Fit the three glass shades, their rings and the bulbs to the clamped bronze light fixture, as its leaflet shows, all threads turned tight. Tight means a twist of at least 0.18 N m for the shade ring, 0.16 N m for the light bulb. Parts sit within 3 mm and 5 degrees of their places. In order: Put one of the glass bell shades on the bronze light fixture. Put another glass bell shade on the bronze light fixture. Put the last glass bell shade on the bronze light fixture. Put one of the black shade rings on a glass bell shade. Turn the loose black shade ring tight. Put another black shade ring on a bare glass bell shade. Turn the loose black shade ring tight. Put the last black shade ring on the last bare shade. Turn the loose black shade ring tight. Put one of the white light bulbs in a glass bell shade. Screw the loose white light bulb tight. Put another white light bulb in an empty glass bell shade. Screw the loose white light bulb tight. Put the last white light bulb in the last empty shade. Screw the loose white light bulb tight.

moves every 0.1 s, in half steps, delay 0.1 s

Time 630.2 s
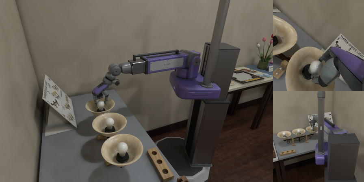C527 R445634475501600500406501466020t515519622i515575623m507533577r492529570l484530561e492583498

R502498502502612502500m500499496r500499496l500501499
R501498504502612500500
R501498504502612500500m500500497r500500497l501501499
R500498502502614498500
R502498502502612498500
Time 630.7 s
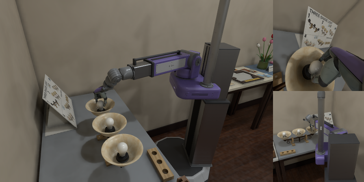C527 R445634475500600499418501558019t515518622i515575623m507531572r492528566l483531558e491583477

R502498502502604498500t502522494m500501498r499501498
R502498502502588498500
R502496502502556498500
hold
hold
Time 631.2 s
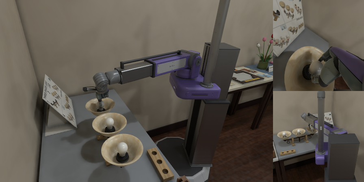C527 R445635475499600500483500599020t514518622i515575623m507532569r492529565l483531557e475584463

hold
R502496502500498498500t501512498i501488499r500500499l500501500
R502496502500494500500t499500500i500501500r501500500l501500500
R502498502500486500500t500499500r500500501l500499500
R502498502500474500500r499500500l500499500
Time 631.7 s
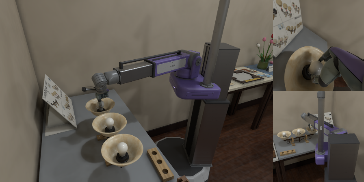C527 R445634475500600500483500599021t515518622i515576623m507532569r492529565l483531557e474584463

R500498502500448500500t500500499i500501500r499500500
R502498502500420500500t500499500
R504498503498402500500t499496500i500505500m500500501l500501501
R504498503498392502500t499495500i500506500m500500503r500500503l501499505
R502496502498388502500t500497500i500504500m500502511r500502506l500501507
